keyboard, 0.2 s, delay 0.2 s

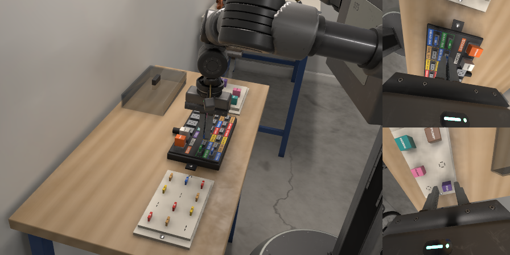R 152 567 1267, 0 100 0, -96 0 28, 38. L 75 571 883, 0 100 0, -96 0 28, 4. Camera 639, 4 53 85, 100 -7 0

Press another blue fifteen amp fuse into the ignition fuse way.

R> d1 f1 w1 L> f1 w1 x4
